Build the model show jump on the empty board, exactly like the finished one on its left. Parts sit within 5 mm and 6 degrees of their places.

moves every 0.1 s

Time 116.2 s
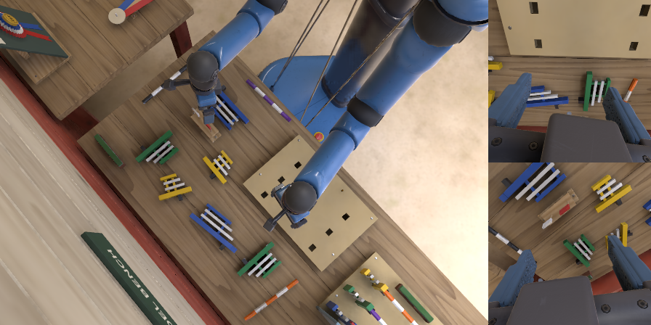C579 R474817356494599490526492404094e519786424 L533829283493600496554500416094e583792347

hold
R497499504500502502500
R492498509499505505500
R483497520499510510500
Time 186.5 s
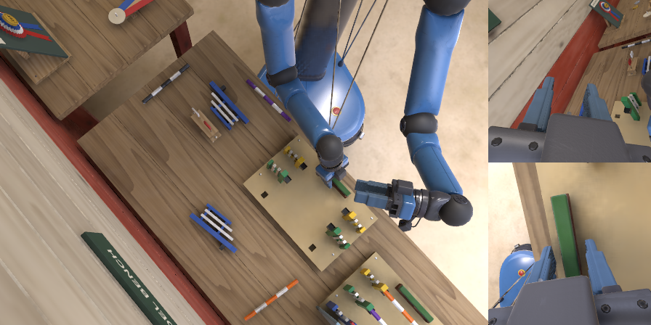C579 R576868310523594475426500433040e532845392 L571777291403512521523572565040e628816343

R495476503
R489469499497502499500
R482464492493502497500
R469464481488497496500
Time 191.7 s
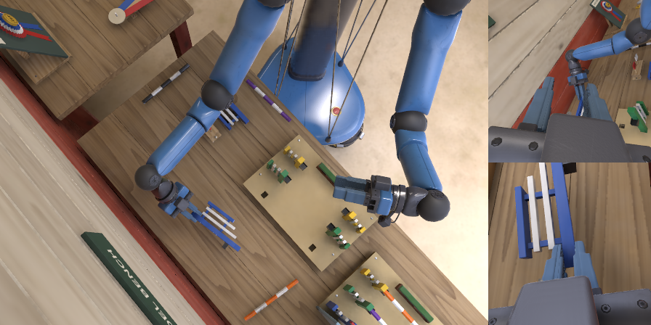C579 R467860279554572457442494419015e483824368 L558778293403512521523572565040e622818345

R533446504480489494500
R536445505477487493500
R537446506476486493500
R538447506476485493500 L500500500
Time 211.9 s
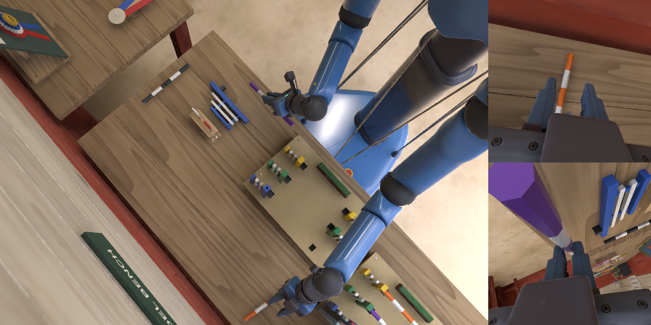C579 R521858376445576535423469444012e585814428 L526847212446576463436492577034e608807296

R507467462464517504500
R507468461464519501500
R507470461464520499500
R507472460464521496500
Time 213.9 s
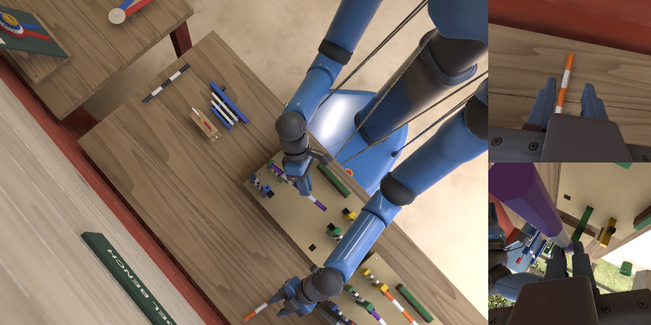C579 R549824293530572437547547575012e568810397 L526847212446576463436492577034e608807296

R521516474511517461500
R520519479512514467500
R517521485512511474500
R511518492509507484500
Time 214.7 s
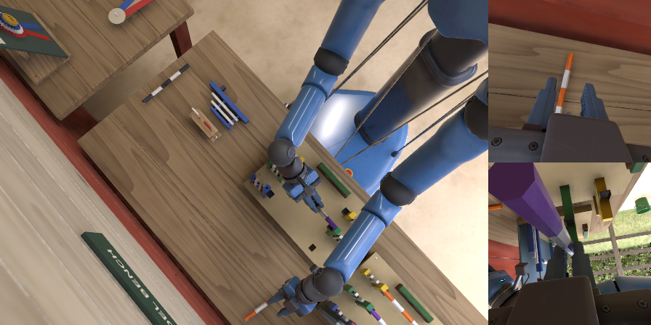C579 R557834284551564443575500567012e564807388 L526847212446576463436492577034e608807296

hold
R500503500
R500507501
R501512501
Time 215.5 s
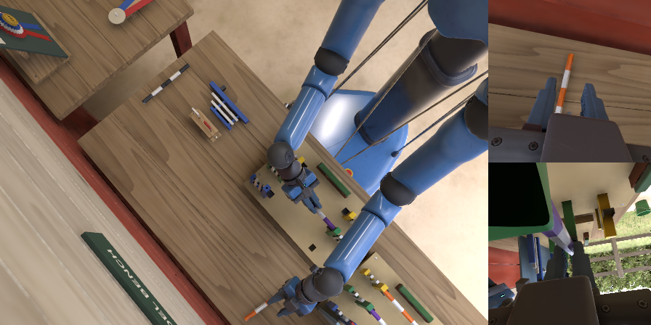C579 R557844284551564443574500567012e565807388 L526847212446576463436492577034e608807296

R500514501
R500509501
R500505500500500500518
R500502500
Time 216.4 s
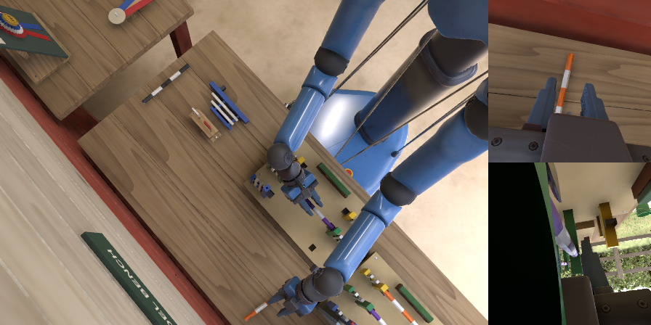C579 R557848285551564443574500567030e565807388 L526847212446576463436492577034e608807296

R497491504 L505517507500503495500
R494485507 L506529510499504493500
R492481510500499501500 L506535510499505492500
R489477516496496509500 L503529506500504494500
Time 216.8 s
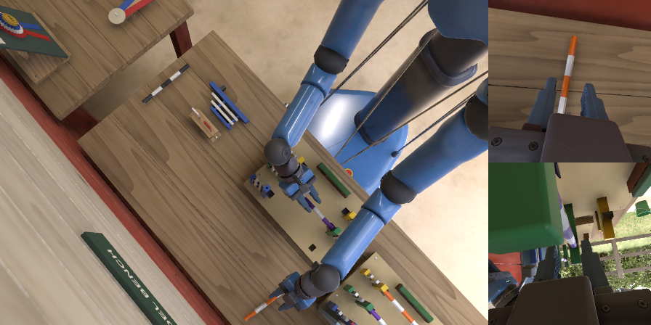C579 R555842287551565443574501567030e565808390 L528858216452580466440498580034e608808297

R487476523492491518510 L499517501500501497500
R487482526491484528500 L499507500
R487490527492479535500
R486495527494476537500
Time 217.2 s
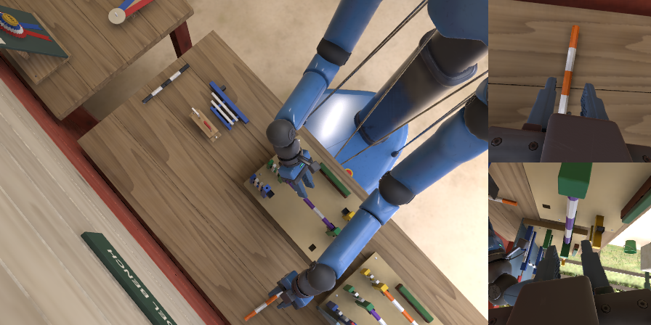C579 R549835298536574443551535579036e568810397 L528863216453582466441500581034e607807297

R484497526496475537500
R482498525499474536500 L500500500
R481499525502474536500
R479500525506473535500
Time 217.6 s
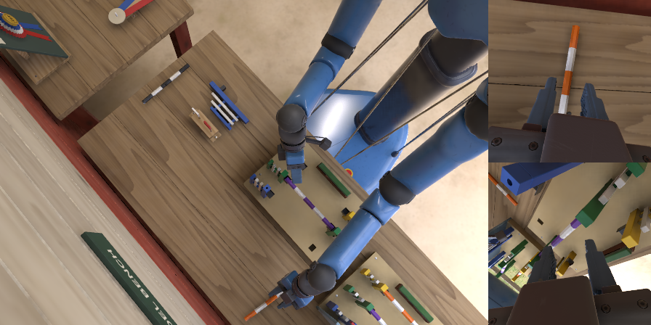C579 R541834309512586450492551586040e572812403 L528863216453582466441500581034e607807297

R478501525509473533500
R477502525512472531500
R476504526515472529500
R475505525518472526500
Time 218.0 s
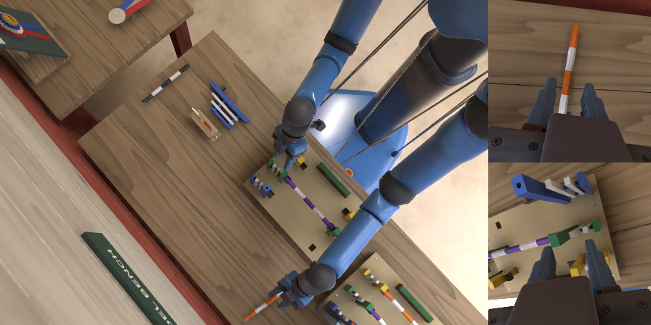C579 R530834321486593465439520577040e573813405 L528863216453582466441500581034e607807297

R474507525522472524500
R474509525525472521500
R474511525528473518500
R474514525530474515500
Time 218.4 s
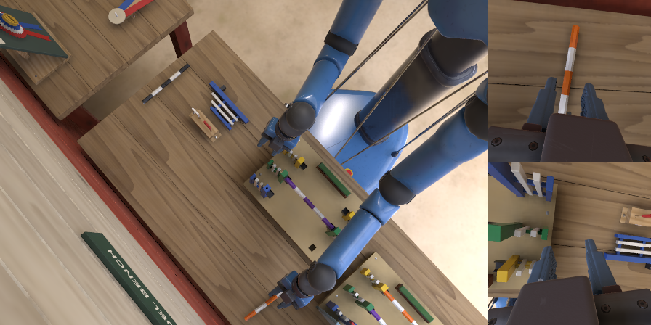C579 R519838332466593489413473542040e573813404 L528863216453582466441500581034e607807297

R475516525532474511500
R476518525534475507500
R477520524535477504500
R478522523536478500500 L500500500
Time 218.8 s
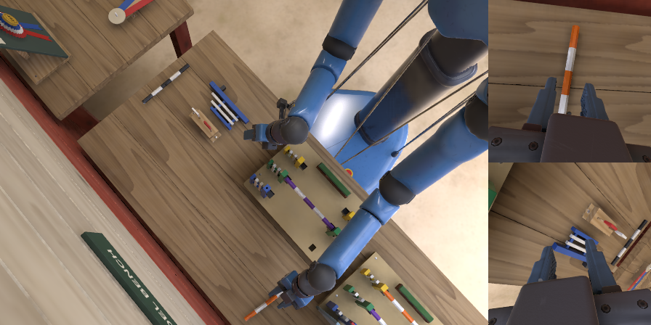C579 R508846342453586519412454489040e572812401 L528863216453582466441500581034e607807297

R479523521536479497500
R483522518533482496500
R487520515528486495500
R492515511519491495500
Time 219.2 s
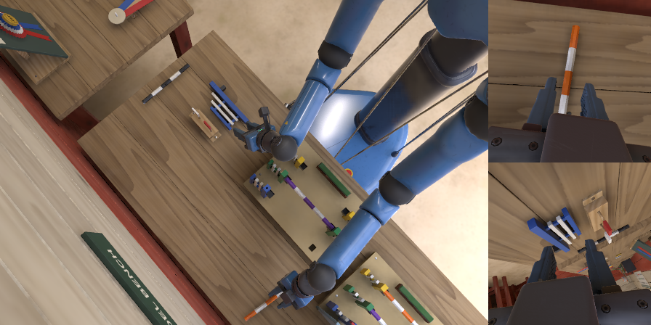C579 R500856350448572546419476447040e568809394 L528863216453582466441500581034e607807297

R496509507511495497500
R498503503505498499500
hold
R500500500
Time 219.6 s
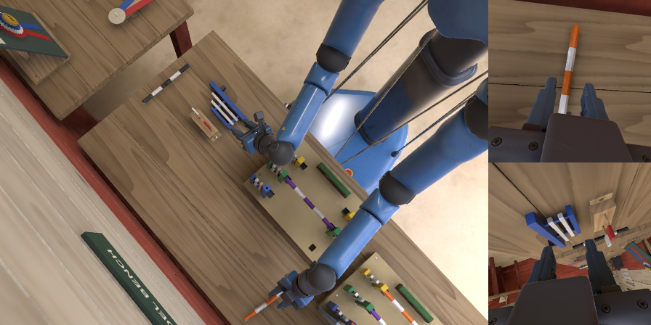C579 R498859352448569551421484441040e567809392 L528863216453582466441500581034e607807297

hold
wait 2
L495508497
L491516493
L488521491
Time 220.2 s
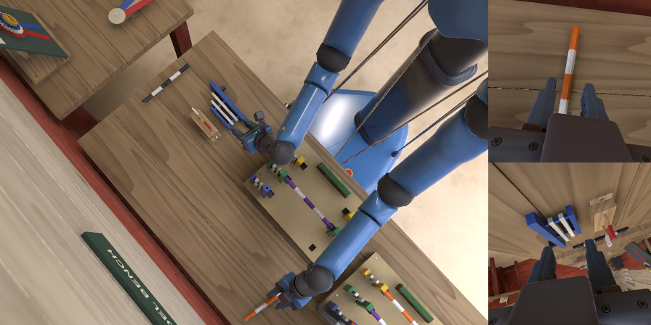C579 R498859352448569551421484441040e567809392 L526866215453582466441500581034e605806294

L487522491
L489519492
L492514494500500500466
L495509497
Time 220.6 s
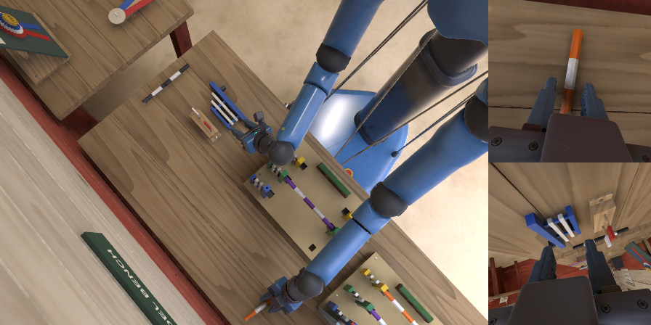C579 R498859352448569551421484441040e567809392 L521875211453582466441500581034e599801288

L498504499
hold
L500500500
hold
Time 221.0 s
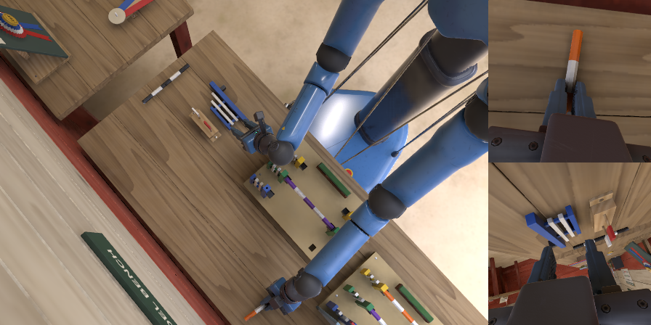C579 R498859352448569551421484441040e567809392 L520876211453582466441500581012e597800286

hold
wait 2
L500495500
L500490501
L502480503499501501500
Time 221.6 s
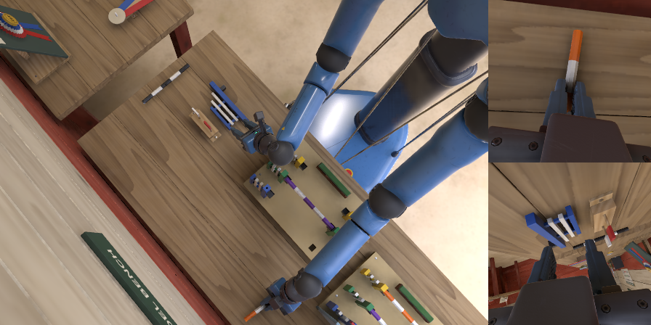C579 R498859352448569551421484441040e567809392 L520874211453582466441500581012e598800287

L504470507497503502500
L511465519497507501500
L517463533497511500500
L522464543498515499500
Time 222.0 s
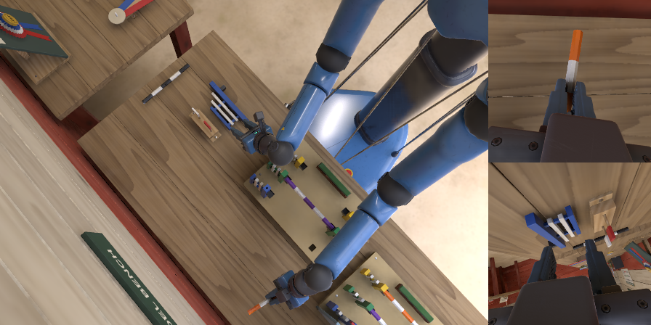C579 R498859352448569551421484441040e567809392 L525860219449580468449503586012e608808298

L524465549500518497500
L524467552501521495500
L524470554501523495500
L524473555501525495500
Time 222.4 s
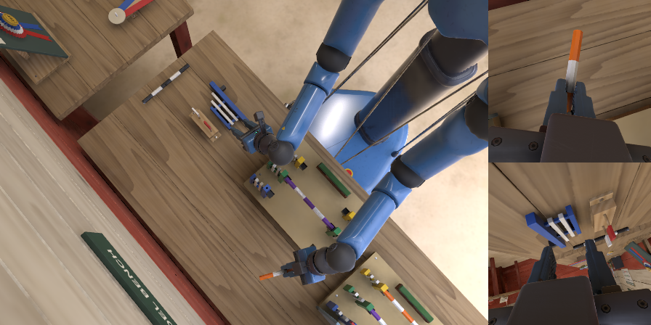C579 R498859352448569551421484441040e567809392 L535845241447583483477505597012e618812310

L524476556501527496500
L523480554500527497500
L522484551499526498500
L520488548499525499500
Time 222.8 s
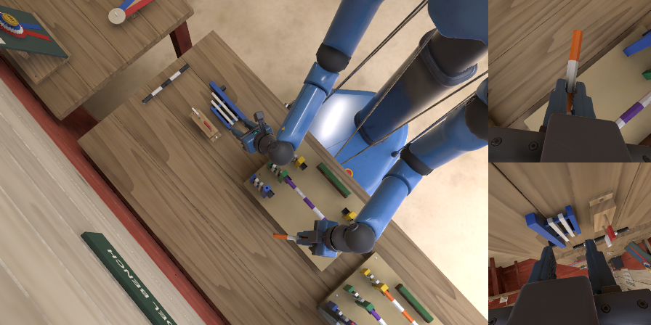C579 R498859352448569551421484441040e567809392 L545836265448585503516506599012e626814319

L519492546500524500500
L519496547500524501500
L520500549500525501500
L521506550502525502500
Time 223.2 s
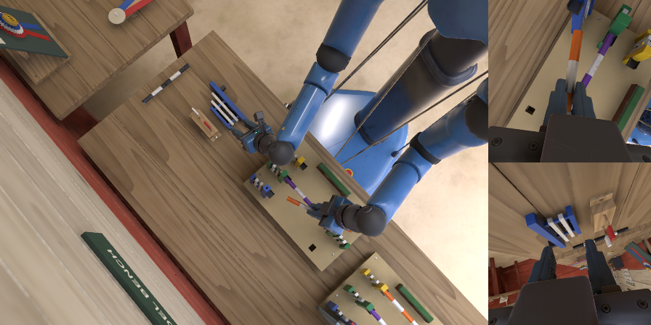C579 R498859352448569551421484441040e567809392 L554834285452585520550508586012e633814327

L521512549503523502500
L519518543505519501500
L516523534506514499500
L510520520506508498500
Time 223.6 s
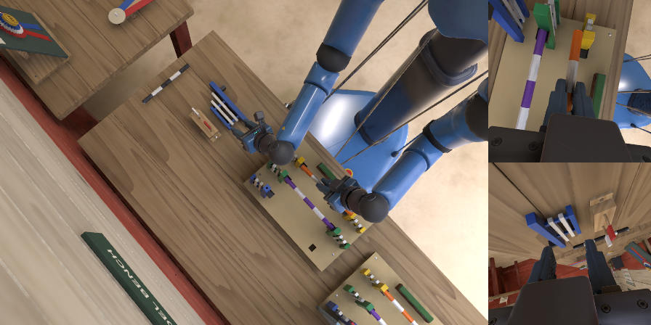C579 R498859352448569551421484441040e567809392 L561841304459583539572504569012e642813335

L505513509504503498500
L501506502
hold
L500499500
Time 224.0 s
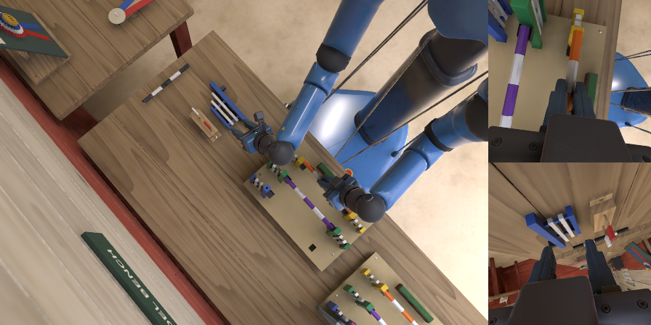C579 R498859352448569551421484441040e567809392 L563845306461582543574500567012e642813335

hold
hold
L500500500
L500502500
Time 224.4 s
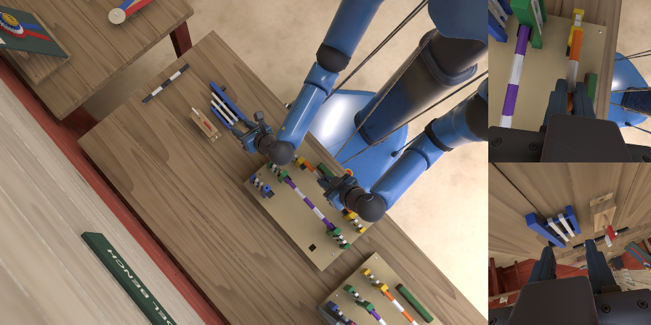C579 R498859352448569551421484441040e567809392 L563845307461582543574500567012e643813335

L500505500
L500509500
L500513500
L500516500
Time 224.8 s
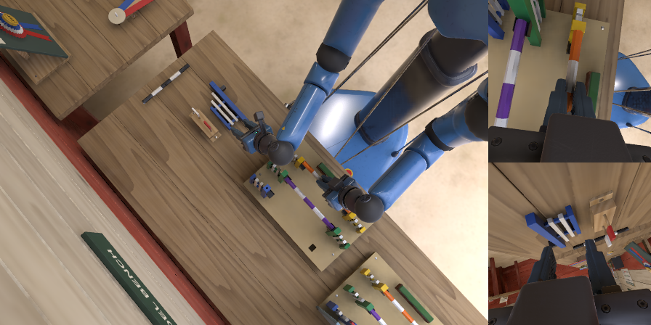C579 R498859352448569551421484441040e567809392 L563850307461582543574500567012e643812335

L500518500
L501518500
L501516500
L500512500
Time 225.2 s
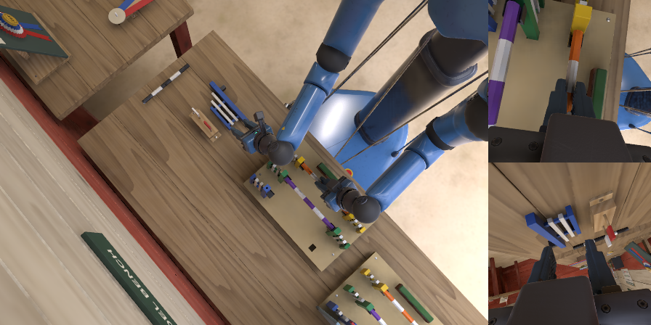C579 R498859352448569551421484441040e567809392 L563857306461582543574500567012e644812336

L500507500
L500504500500500500518
L500502500
hold
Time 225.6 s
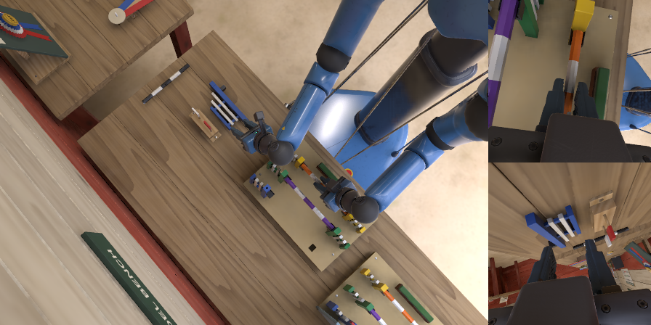C579 R498859352448569551421484441040e567809392 L563859306461582543574500567024e644812336

hold
hold
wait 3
R508502501502499498500 L501496499
R517505502505497497500 L503492498
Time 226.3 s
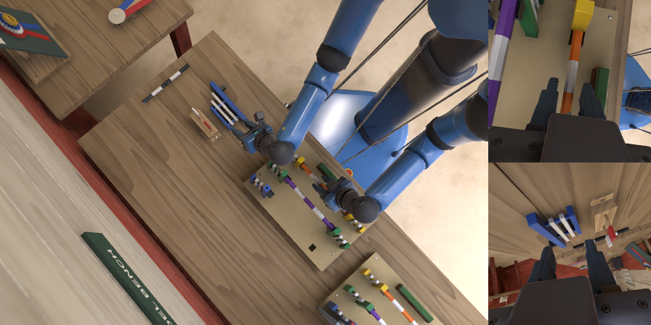C579 R500859352449569551421485441040e567809392 L563858306461582543574500567030e644812336

R526509503509495496500 L504485495
R530512505511494495500 L505477494
R521512507508495496500 L501465492499495501500
R508510507504498497500 L495455491500490502510
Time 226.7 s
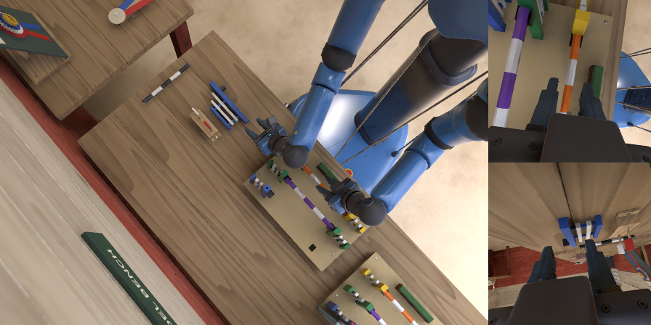C579 R510864354448564556426498433040e571810394 L564848304459582541572501569030e643812336

R501505505 L484450494504484502500
R499501501500500500500 L473448496509478501500
L467450499514475499500
L465453500518474497500
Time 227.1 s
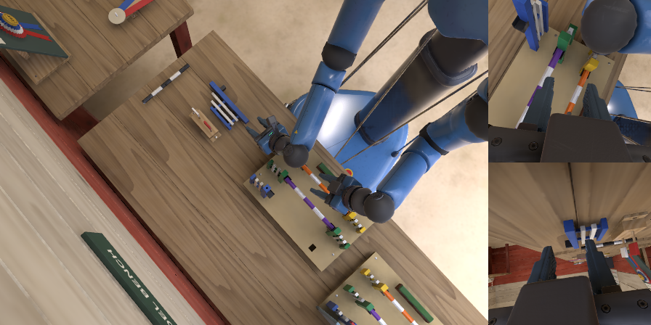C579 R510865356449564557426500433040e571810394 L554826302447577536548492588040e638814331

R500500500 L464458501522474495500
L465463502525475493500
L465468503527475490500
L466472503529476487500
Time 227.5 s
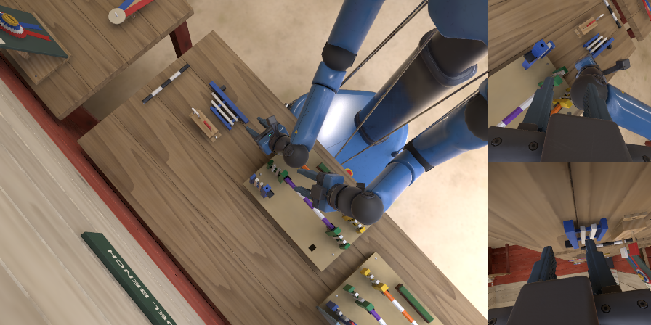C579 R510865356449564557426500433040e571810394 L539809302440569540509456590040e625814319

L467477503530477485500
L467481503531477482500
L468485503531478479500
L469489503530479477500
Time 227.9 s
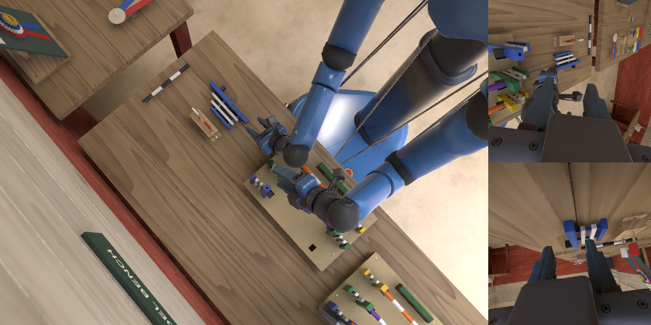C579 R510865356449564557426500433040e571810394 L524801303443564551466425557040e610811310

L470493503530480474500
L472497503529481473500
L475500503525483474500
L479502503520486477500
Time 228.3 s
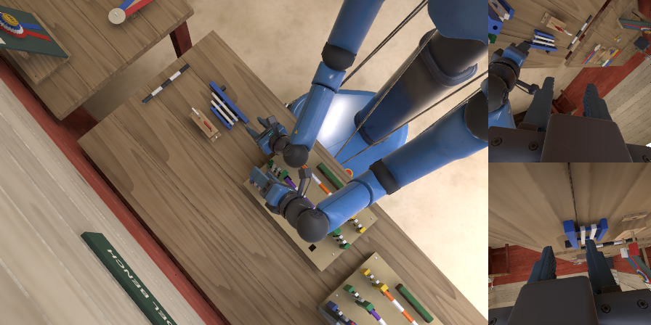C579 R510865356449564557426500433040e571810394 L511799304451561563427432509040e598806303

L486502502514491483500
L492502501509494490500
L497501501504497495500
hold
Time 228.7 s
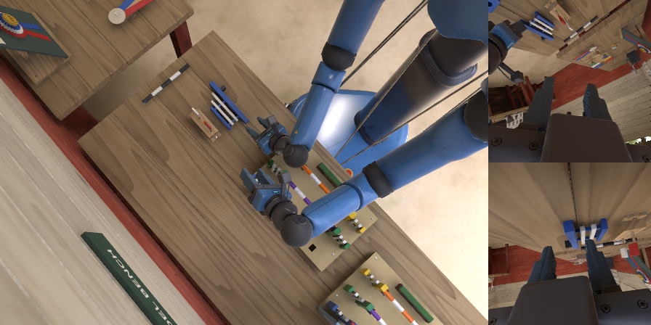C579 R510865356449564557426500433040e571810394 L507800305456559568416446492040e593804301

hold
R495506505
R489513511
R486517515
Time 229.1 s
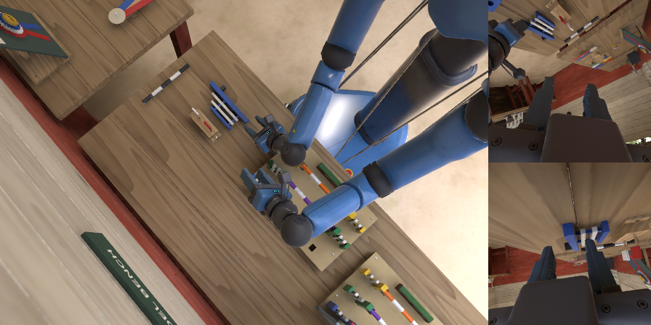C579 R508868358449564557426500433040e570810395 L507800305456559568416446492040e593804301

R486517516
R488515514
R491511511500500500460
R495507507
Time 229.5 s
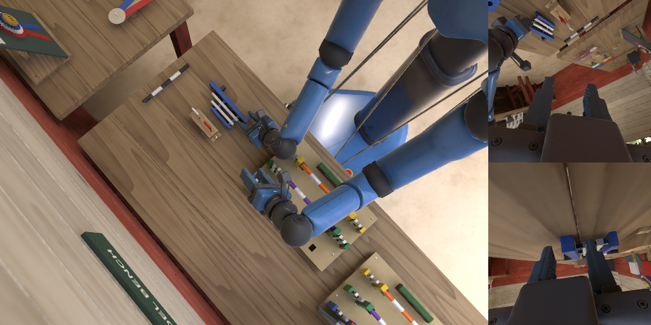C579 R502875364449564557426500433040e569810396 L507800305456559568416446492040e593804301

R498504503
hold
R500500500
hold
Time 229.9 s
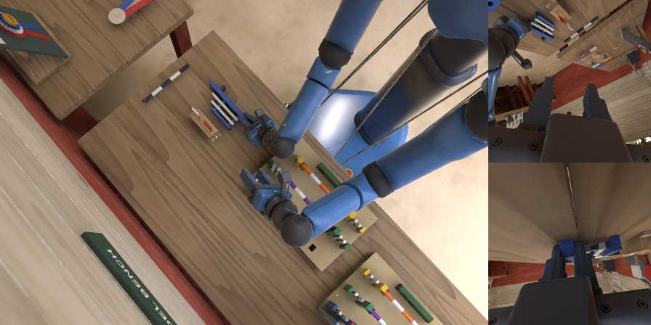C579 R502876365449564557426500433015e569810397 L507800305456559568416446492040e593804301

hold
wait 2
R500495500 L494507509500499501500
R500490500 L488515518
R499481500497501501500 L488517520
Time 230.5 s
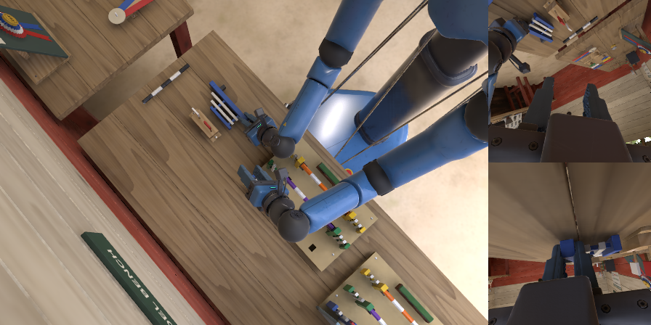C579 R502874364449564557426500433015e569811397 L504803309455559567417445491040e594804304

R497473499492505503500 L490514517500501500500
R492467497482514506500 L495507510
R487465496474522508500 L499502503
R485466495470526508500
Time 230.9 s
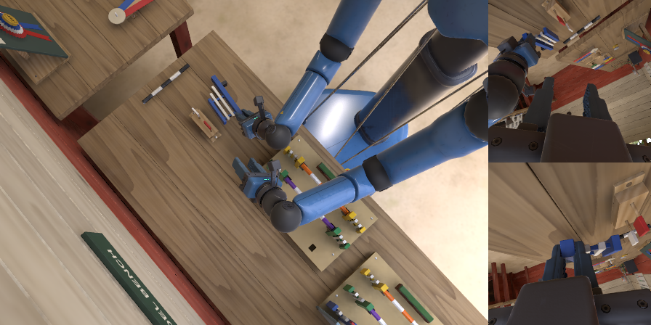C579 R498860363454575548415479452015e570812402 L501807313455559568417446492040e594805306

R485468495469528506500
R486470496468529505500
R487471496469530504500
R488472497470530503500
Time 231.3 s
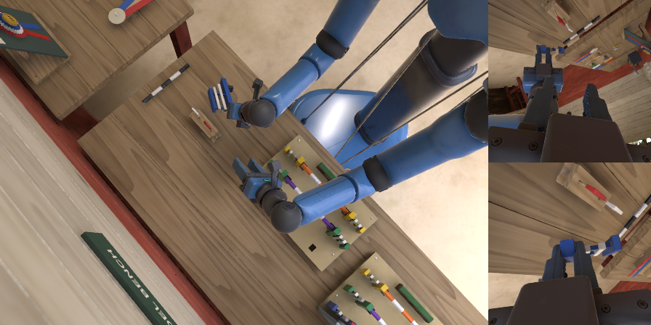C579 R492847361465590525408462508015e566811403 L501807313455558568417445492040e594805306

R489472497470530502500 L500500500
R490473497470530500500
R491475498470530498500
R492477499470531496500
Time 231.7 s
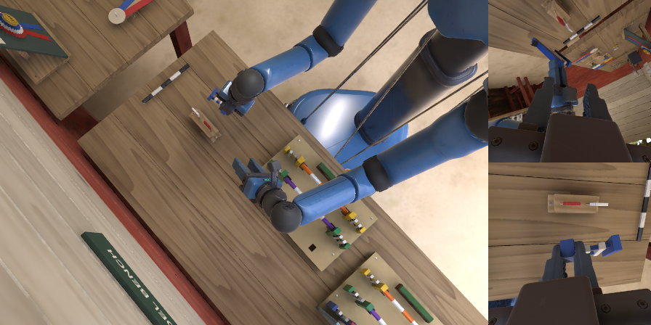C579 R488835360471596496425480563015e563811406 L501807313455558568417446492040e594805306

R494478499470531493500
R495479499470530491500
R496481500471529489500
R497483500471529486500
